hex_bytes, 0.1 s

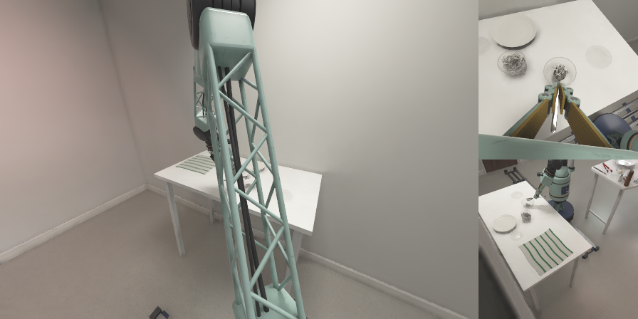R -13 454 832, 43 86 26, 50 0 -86, 6. Base. Camera 1474, 0 39 92, 100 0 0

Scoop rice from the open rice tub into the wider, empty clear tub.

8078047FF7FD7CB7FEFFF800800800
